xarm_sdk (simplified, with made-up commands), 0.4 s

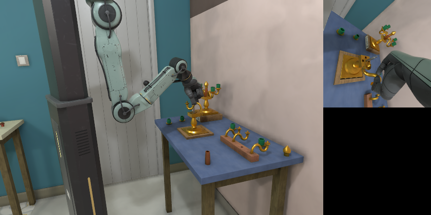R 513 -91 197, 16 -29 -94, 88 48 0, 0, tips 22 43 128, 25 65 131, 8 54 76, -14 52 68. Base. Camera -294 -857 470, 58 78 -25, 80 -60 -5
arm.set_servo_cartesian([512.8, -91.1, 197.0, 179.9, 19.4, 118.8])
arm.set_gripper_position(0)
arm.move_thumb(22.5, 43.0, 128.0)
arm.move_index(24.8, 65.4, 130.6)
arm.move_middle(8.5, 54.1, 76.2)
arm.move_ring(-14.2, 51.7, 67.6)
base.move(0.0, 0.0, 0.0)

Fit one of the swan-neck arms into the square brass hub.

arm.set_servo_cartesian([505.6, -43.3, 202.2, 179.8, 18.1, 142.9])
arm.set_gripper_position(4)
arm.move_thumb(25.5, 63.4, 115.8)
arm.move_index(29.8, 45.5, 117.0)
arm.move_middle(8.5, 54.2, 76.3)
arm.move_ring(-14.2, 51.8, 67.6)
